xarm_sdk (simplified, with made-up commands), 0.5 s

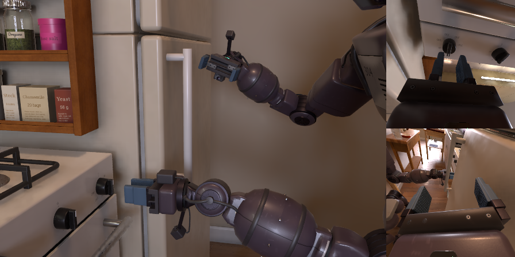R 612 -226 1077, 13 99 -7, 93 -10 36, 94. L 734 188 836, 100 0 0, 0 100 1, 29. Camera 463 845 1129, 20 -95 -22, -98 -21 0
right.set_servo_cartesian([612.0, -225.7, 1077.0, 101.2, -68.8, 162.1])
right.set_gripper_position(850)
left.set_servo_cartesian([733.8, 187.9, 835.5, 121.3, 89.6, 121.3])
left.set_gripper_position(258)

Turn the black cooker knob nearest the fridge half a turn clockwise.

right.set_servo_cartesian([612.0, -225.7, 1077.1, 101.2, -68.8, 162.1])
left.set_servo_cartesian([765.9, 186.3, 838.5, 121.1, 89.5, 121.1])
